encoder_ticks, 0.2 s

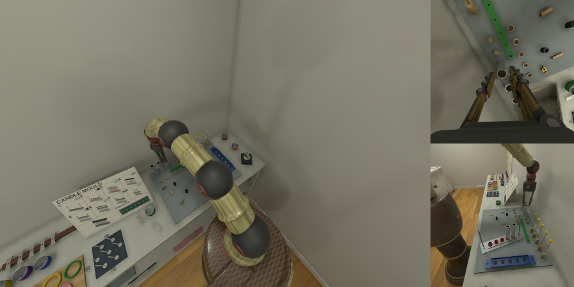R joints -6 50 21 58 0 50 -60, 775 80 156, 0 0 -100, -92 40 0, 36. Torso joints 426. Base. Camera 45 146 1054, 52 -39 -76, -60 -80 1
1979,2623,2288,2709,2047,2618,1364,36,426,0,0,2048

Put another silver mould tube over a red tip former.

1979,2636,2291,2704,2047,2606,1363,36,426,0,0,2048
